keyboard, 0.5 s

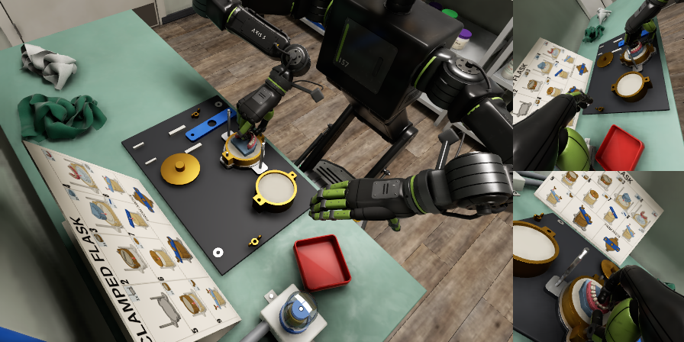R 30 662 568, -17 98 -13, -73 -21 -64, 3, tips 18 33 106, 18 59 108, 7 44 67, -10 42 59, -22 40 54. L 221 542 285, 0 100 -1, 95 0 -31, 96, tips 15 29 114, 21 -122 114, 4 -122 115, -12 -123 112, -29 -119 90. Base. Camera 1618, 6 82 57, 100 -7 0

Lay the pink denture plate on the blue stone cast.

R> f3 i3 l4 x3 thumb 0 2 0 index 1 -2 -1 middle 0 1 -3 ring 0 0 -1 little -1 1 -1
